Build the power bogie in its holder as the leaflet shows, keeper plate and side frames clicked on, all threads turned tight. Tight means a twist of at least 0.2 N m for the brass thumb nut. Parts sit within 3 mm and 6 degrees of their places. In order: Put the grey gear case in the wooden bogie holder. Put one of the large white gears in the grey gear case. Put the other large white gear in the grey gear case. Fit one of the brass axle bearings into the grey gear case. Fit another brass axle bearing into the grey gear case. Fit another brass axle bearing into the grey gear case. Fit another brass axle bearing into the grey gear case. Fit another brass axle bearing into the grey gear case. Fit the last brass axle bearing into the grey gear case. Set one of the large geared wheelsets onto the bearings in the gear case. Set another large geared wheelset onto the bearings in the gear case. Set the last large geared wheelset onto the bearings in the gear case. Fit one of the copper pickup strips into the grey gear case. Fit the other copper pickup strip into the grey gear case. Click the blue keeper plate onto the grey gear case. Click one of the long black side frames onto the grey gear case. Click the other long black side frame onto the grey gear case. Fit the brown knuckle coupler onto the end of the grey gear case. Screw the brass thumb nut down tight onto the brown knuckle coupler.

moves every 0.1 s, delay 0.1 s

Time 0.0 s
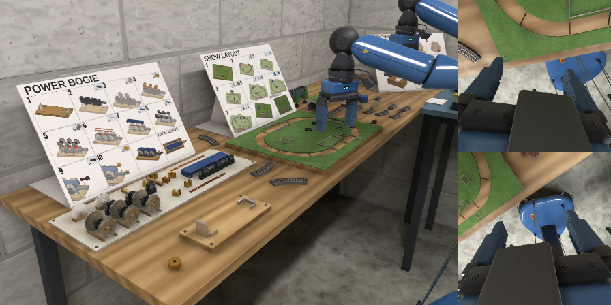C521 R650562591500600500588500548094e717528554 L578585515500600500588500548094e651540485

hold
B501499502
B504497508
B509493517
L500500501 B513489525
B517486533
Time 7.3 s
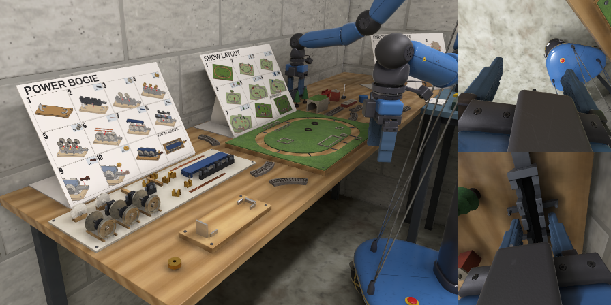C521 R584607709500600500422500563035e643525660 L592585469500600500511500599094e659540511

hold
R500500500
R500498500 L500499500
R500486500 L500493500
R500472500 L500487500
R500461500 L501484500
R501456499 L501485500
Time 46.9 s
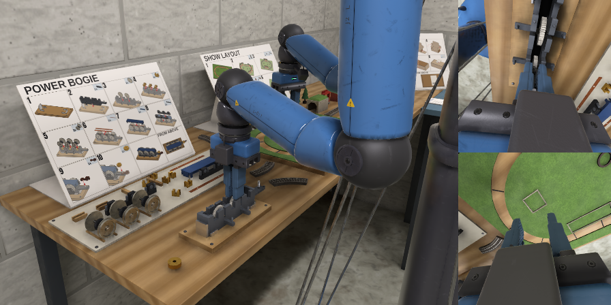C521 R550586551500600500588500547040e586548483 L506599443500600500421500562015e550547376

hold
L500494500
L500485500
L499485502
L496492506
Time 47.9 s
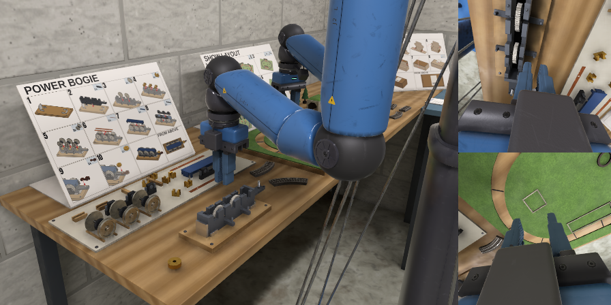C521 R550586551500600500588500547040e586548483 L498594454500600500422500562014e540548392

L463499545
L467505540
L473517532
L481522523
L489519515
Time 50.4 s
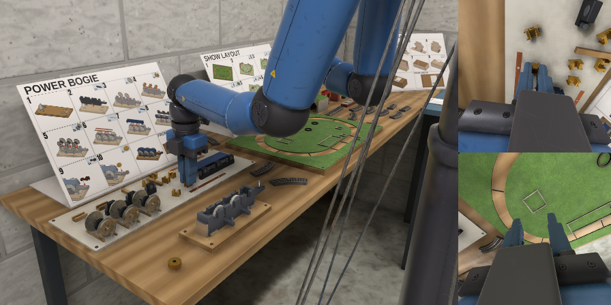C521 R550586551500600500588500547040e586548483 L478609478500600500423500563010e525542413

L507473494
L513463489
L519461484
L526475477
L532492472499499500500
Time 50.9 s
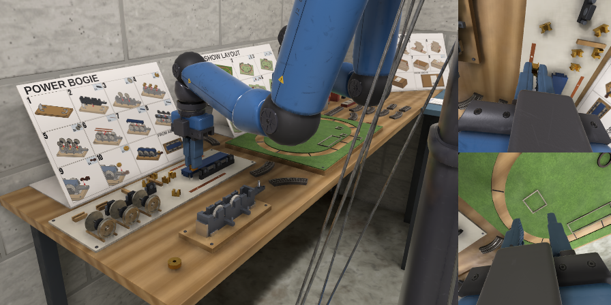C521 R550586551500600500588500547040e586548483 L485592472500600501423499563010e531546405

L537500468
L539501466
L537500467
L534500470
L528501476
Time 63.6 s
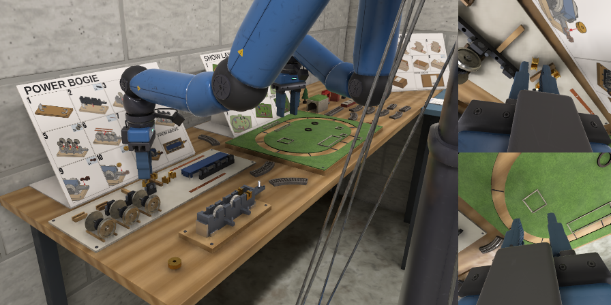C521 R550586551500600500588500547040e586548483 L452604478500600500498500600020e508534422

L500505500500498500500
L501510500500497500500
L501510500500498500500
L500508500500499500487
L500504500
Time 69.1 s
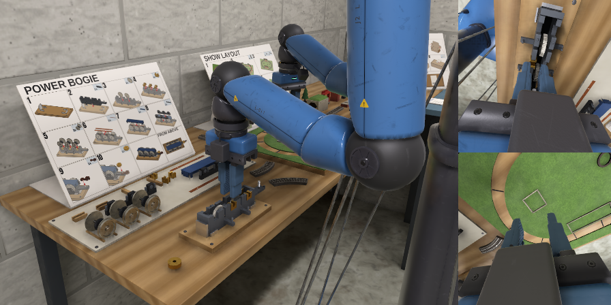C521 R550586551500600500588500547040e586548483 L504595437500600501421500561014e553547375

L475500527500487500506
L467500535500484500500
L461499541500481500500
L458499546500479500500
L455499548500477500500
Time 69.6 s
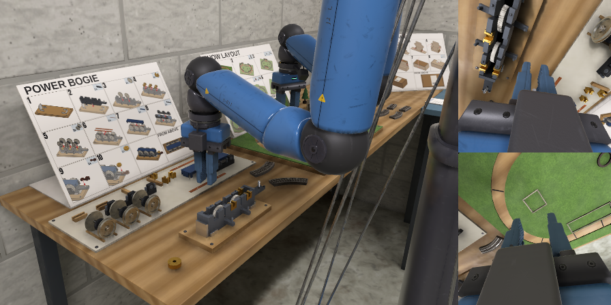C521 R550586551500600500588500547040e586548483 L487595456500600500406500534020e535547398

L455499548500477500500
L457499546500478500500
L459499543500480501500
L465505537500482501500
L472516530501486501500
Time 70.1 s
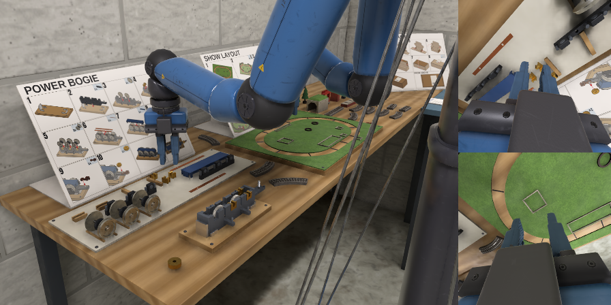C521 R550586551500600500588500547040e586548483 L465595479501600499400501497020e517538419

L480521521501490501500
L488519513501493501500
L494513507
L498506502
L500501500500500500500
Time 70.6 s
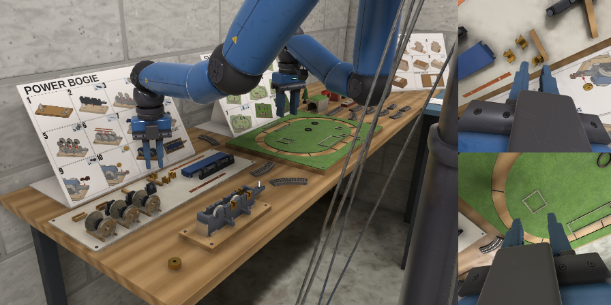C521 R550586551500600500588500547040e586548483 L455603490500600500402500479020e506528431

hold
hold
L500500500500503500500
L500500500500506500500
L500500499500510500500
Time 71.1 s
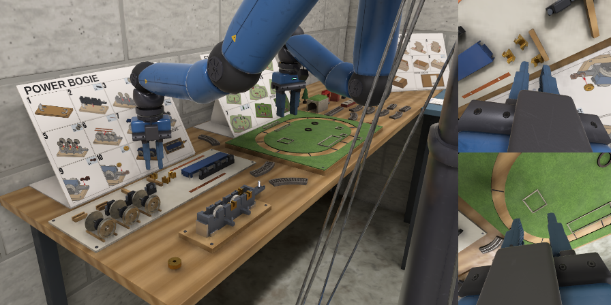C521 R550586551500600500588500547040e586548483 L455604490501600500402500481020e506528431

L500500498501516500500
L499500498501522500500
L499500497500527500500
L500500497500529500500
L500500498500528500500
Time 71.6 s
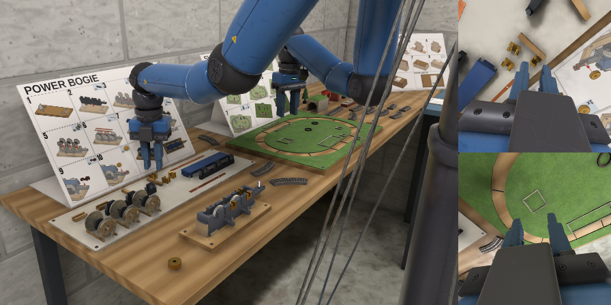C521 R550586551500600500588500547040e586548483 L455604489500600500402500521020e506529430

L500500498500524500500
L500500498500518500500
L500500499500512500500
L500499499500508500500
hold
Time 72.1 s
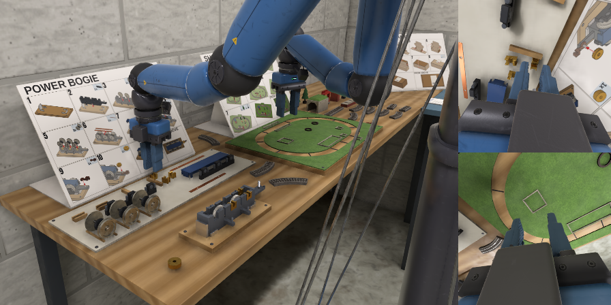C521 R550586551500600500588500547040e586548483 L455604488500600500415500553020e506529429

L500500500
hold
hold
L500505500
L500510500500499501500
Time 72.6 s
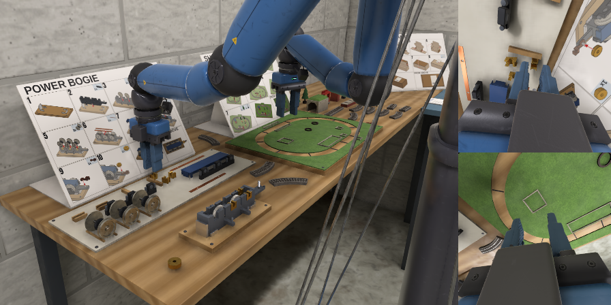C521 R550586551500600500588500547040e586548483 L455604488500600500417500556020e506529430

L500511500
L501508500500499500487
L501504500
L500501500
hold
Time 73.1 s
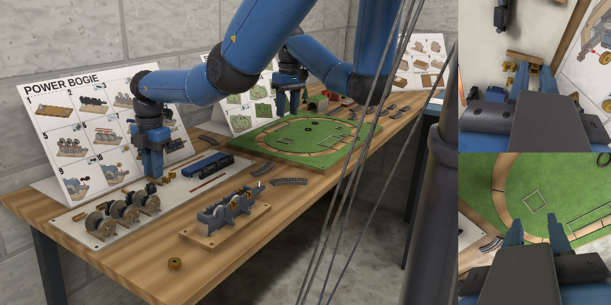C521 R550586551500600500588500547040e586548483 L455609488500600500416500555020e506528430

hold
hold
L500497500
L500486500500500500496
L501474499
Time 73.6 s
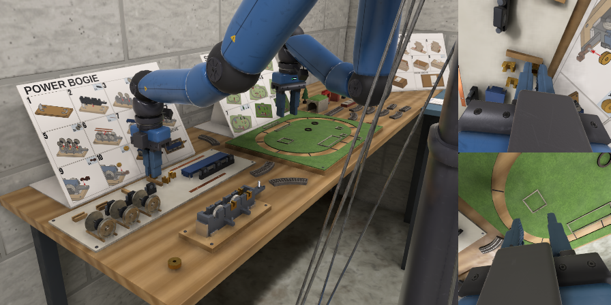C521 R550586551500600500588500547040e586548483 L455607488500600500416500555010e506529430

L503465496
L507463492500501500500
L514476486
L520492480499501499500
L527500472499502499500
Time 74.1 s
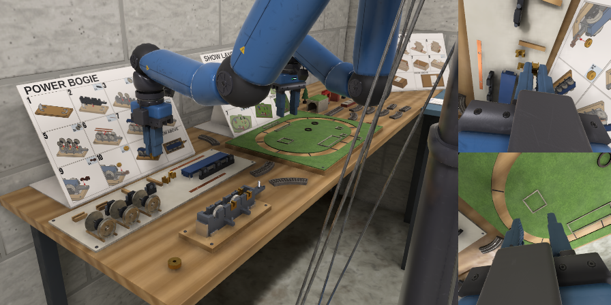C521 R550586551500600500588500547040e586548483 L458592485499600501417499555010e511534424

L533501465
L538501460500502500500
L542500457500503500500
L543500455499503499500
L542501456499502499500
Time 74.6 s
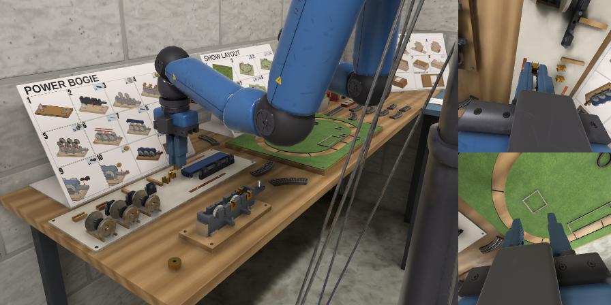C521 R550586551500600500588500547040e586548483 L476592466499600501419499559010e528545405

L539501459499502500500
L535501463499502500500
L529501470500502499500
L523501476
L515506484
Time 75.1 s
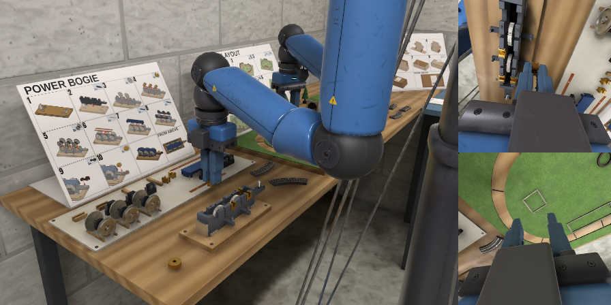C521 R550586551500600500588500547040e586548483 L496592444500600500421499562010e546548384

L509511491499501500500
L504509496
L501503499500500500500
hold
hold
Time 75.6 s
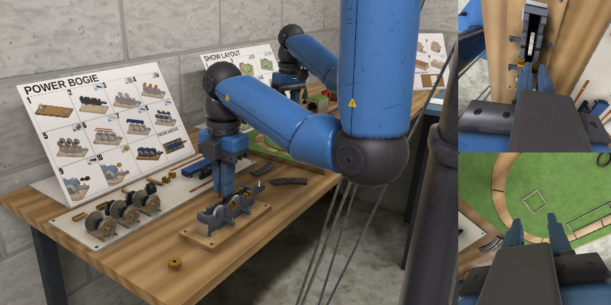C521 R550586551500600500588500547040e586548483 L500595439500600500422500563010e551548378

hold
L500501500
L501503500
L501504500
L500504500
L500504500
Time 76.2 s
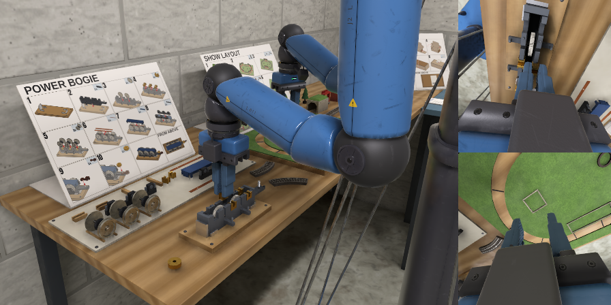C521 R550586551500600500588500547040e586548483 L501597440500600500422500563010e551548378

L500504500
L500504500
L500504500
hold
hold
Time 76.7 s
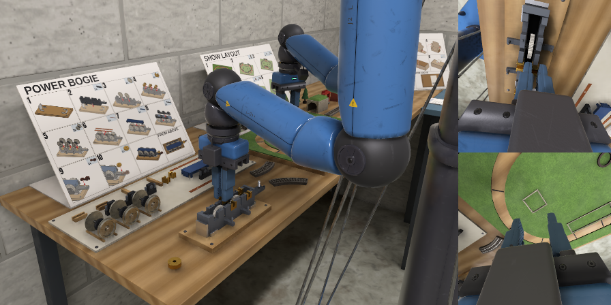C521 R550586551500600500588500547040e586548483 L501599440500600500422500563010e551548378

hold
L500500500500500500510
L500500500500500500504
hold
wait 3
L500495500
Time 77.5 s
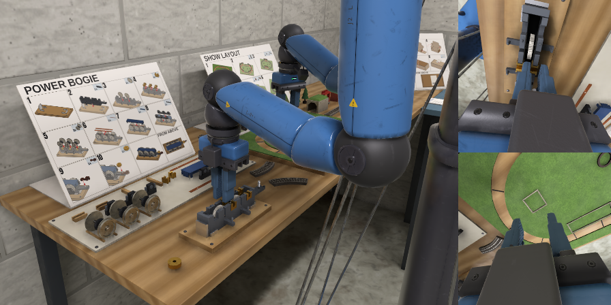C521 R550586551500600500588500547040e586548483 L501599440500600500422500563014e551548378

L500487500
L499486502500502500500
L497493504500504500500
L492499509500508500500
L487500514500513499500
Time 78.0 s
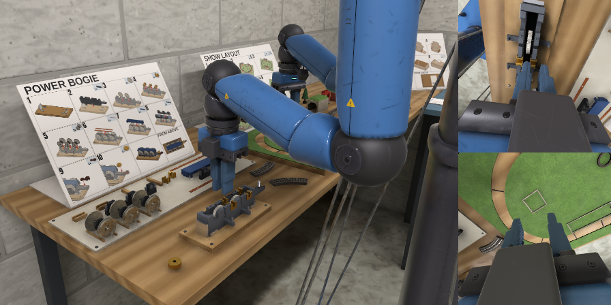C521 R550586551500600500588500547040e586548483 L500595441500600500424500565014e550548379

L481500522500519500506
L476500528500525500500
L471500533500530500500
L468499537500533500500
L467499539500534500500
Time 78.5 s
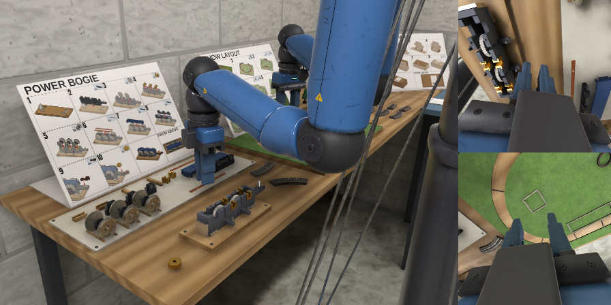C521 R550586551500600500588500547040e586548483 L489595453500600500456500590015e539548393

L466499539500535500500
L467499538501534501500
L470499535501532501500
L475505530501527500500
L480515524501521500500
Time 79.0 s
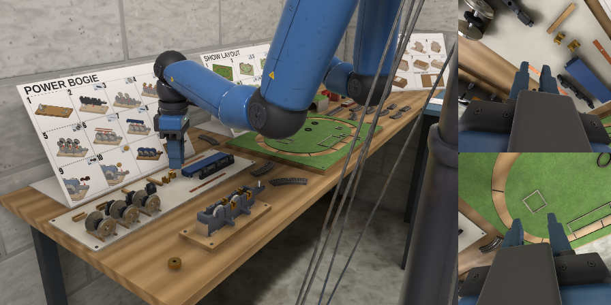C521 R550586551500600500588500547040e586548483 L471595475500600499519500598020e522542413

L485520517500516501500
L490519511500510501500
L496513505501505500500
L499505501501502500500
hold
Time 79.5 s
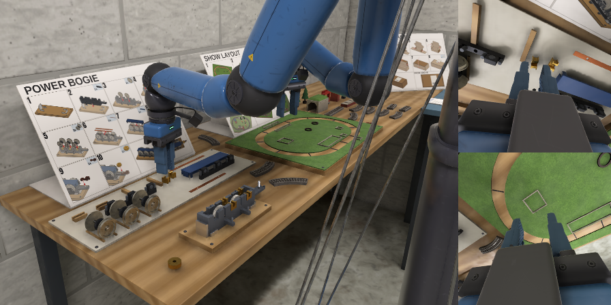C521 R550586551500600500588500547040e586548483 L464604483500600500544500590020e514536422

hold
hold
L500506500
L500511500500499500500
L500511500
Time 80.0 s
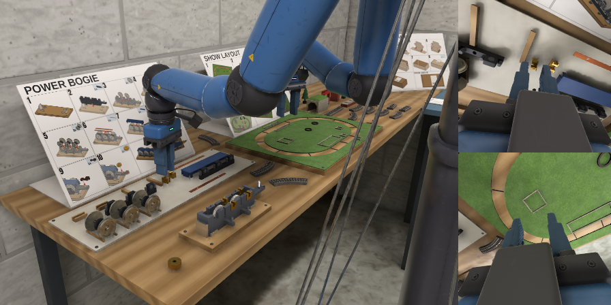C521 R550586551500600500588500547040e586548483 L463605483500600500544500590020e514536422

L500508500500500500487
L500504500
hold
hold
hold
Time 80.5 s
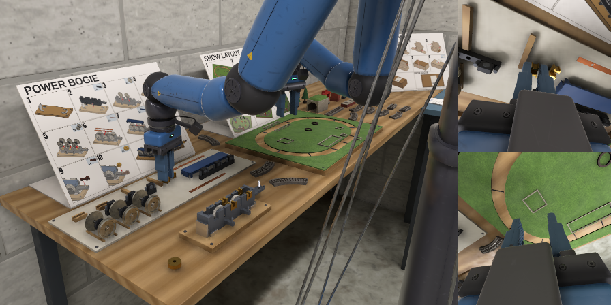C521 R550586551500600500588500547040e586548483 L463608484500600500544500590010e514535423

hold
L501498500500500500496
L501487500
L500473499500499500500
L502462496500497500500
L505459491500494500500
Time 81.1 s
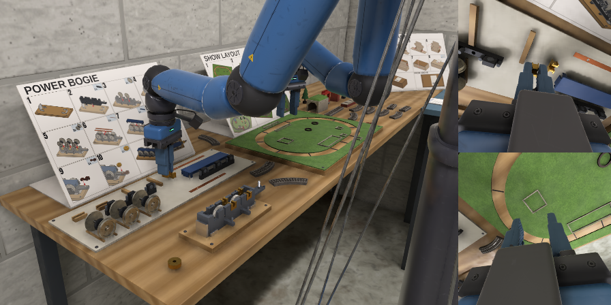C521 R550586551500600500588500547040e586548483 L463603483500600500543500590010e514536422

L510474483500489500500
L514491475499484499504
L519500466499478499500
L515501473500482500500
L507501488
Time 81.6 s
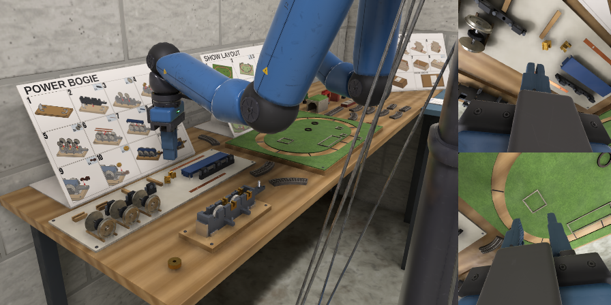C521 R550586551500600500588500547040e586548483 L471591471500600500516500599002e523543410

hold
hold
L499507504500498501524
L498513508500495502500
L496515511500491502500
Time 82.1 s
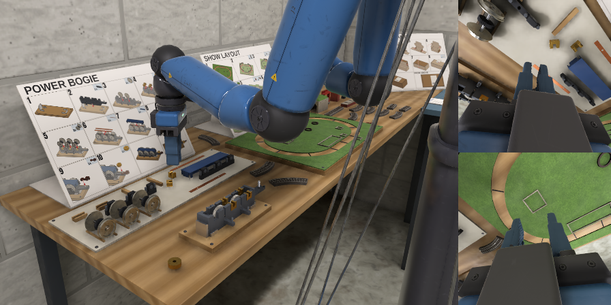C521 R550586551500600500588500547040e586548483 L471592470499600501512500599019e524543410

L495514514500489503500
L495514515500489504500
L495515516500489504500
L496515513500491503500
L498514508500494502500
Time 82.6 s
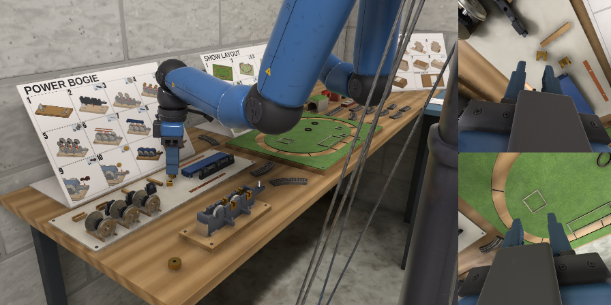C521 R550586551500600500588500547040e586548483 L468602478493600499490500600029e521541416

L499508504500497501500
hold
hold
hold
L500506500500498500500
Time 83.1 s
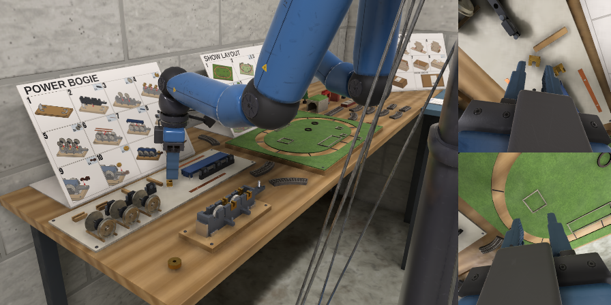C521 R550586551500600500588500547040e586548483 L468605480492600499486500599029e521540417

L500513499500496501500
L500513499
L500510500500500500486
L500505500
hold
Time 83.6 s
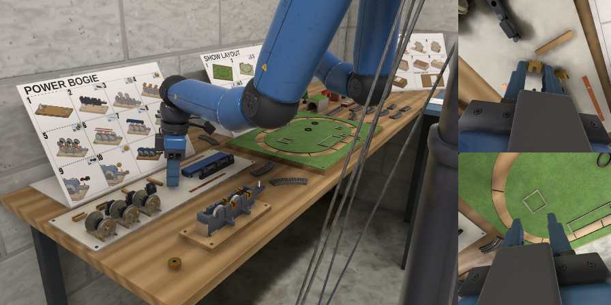C521 R550586551500600500588500547040e586548483 L468610480491600498483500599029e520540418

hold
L500500500
hold
L500499500
L500491500500502499495
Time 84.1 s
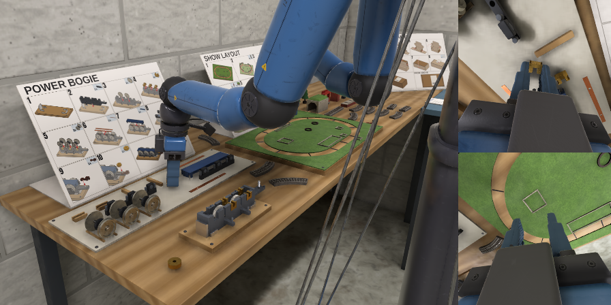C521 R550586551500600500588500547040e586548483 L468610480491600498484500599018e520540418

L501484500501506498500
L502488500501512496500
L503496500500517494500
L503499500499523491500
L503499500498529489500
